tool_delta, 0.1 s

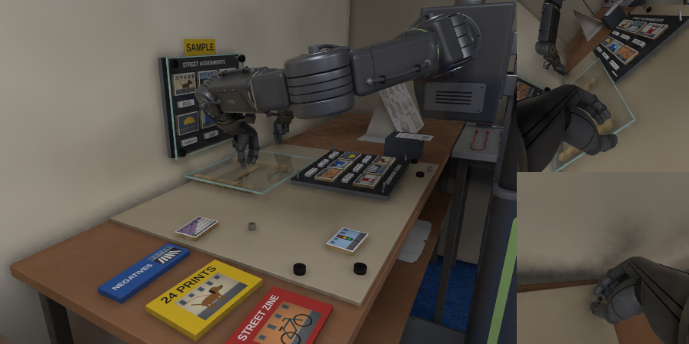R 74 367 1450, 0 100 0, -21 0 98, 9, tips 13 27 104, 19 49 105, 5 50 105, -8 34 52, -17 33 48. L -33 272 878, 0 100 0, -47 0 -88, 23, tips 13 -21 104, 20 -57 105, 5 -57 105, -9 -34 56, -18 -33 50. Base. Camera 394, -1 32 95, 100 2 0

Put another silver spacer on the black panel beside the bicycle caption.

R503484476500500490491t500507498i499497499m500496498r500500498l501500499 L500500500500500500499t500500500i500500500m500500500l500500499 B500500500
